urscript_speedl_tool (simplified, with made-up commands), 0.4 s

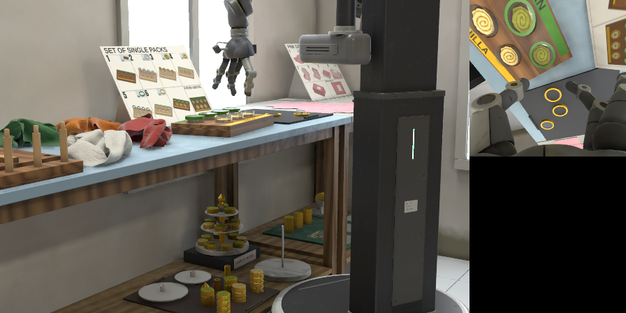R 18 161 2273, 2 100 -4, -51 4 86, 70, tips 0 -48 174, 30 124 157, 0 46 176, -30 124 157. Base. Camera 277, 0 17 99, 100 1 0

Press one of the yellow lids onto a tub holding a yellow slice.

speedl(in_tool([-0.226, 0.077, 0.013, 0.00, 0.03, 0.71]), a=5)
rq_move(138)
set_thumb([0.000, 0.000, 0.000])
set_index([0.000, 0.000, 0.000])
set_middle([0.000, 0.000, 0.000])
set_ring([0.000, 0.000, 0.000])
set_base([0.000, 0.000, 0.000])
